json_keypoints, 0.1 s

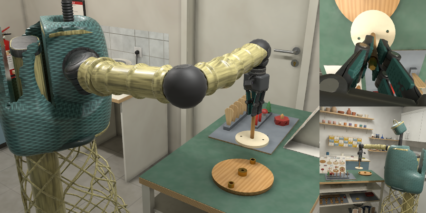R 661 -437 1107, 2 0 -100, -30 95 0, 10. Base. Camera -107 -1533 1667, 31 87 -39, 94 -34 -2
{"arm": {"points": [659.4, -437.6, 1227.1, 665.9, -451.7, 1107.1, 657.0, -423.0, 1107.1]}, "base": [0.0, 0.0, 0.000]}

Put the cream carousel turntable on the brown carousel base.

{"arm": {"points": [617.0, -480.1, 1226.2, 621.0, -489.0, 1106.2, 613.8, -470.2, 1106.3]}, "base": [-0.1, 0.0, 0.000]}
